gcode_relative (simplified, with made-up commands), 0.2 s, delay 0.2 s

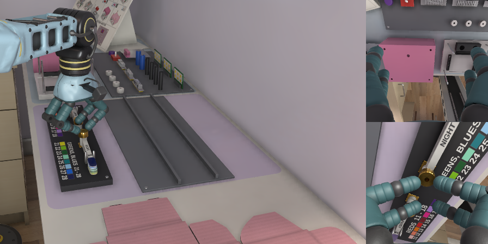R 359 -270 814, 0 0 -100, -91 -42 0, 13, tips 19 -15 109, 19 15 109, -19 14 109, -19 -15 109. L 498 246 1023, 0 0 -100, 0 -100 0, 112, tips 19 66 131, 19 -66 131, -19 -66 131, -19 66 131. Base. Camera 243 -1046 1216, 38 82 -43, 92 -38 8

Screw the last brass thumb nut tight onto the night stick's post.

T1 G91 G1 X-0.7 Y-0.5 Z0.0 A0.0 B0.0 C0.0 S11.5
T1 M100 (thumb) 0.0 -4.1 0.1
T1 M100 (index) 0.0 4.3 0.1
T1 M100 (middle) 0.0 -2.5 -0.2
T1 M100 (ring) 0.0 2.5 -0.2
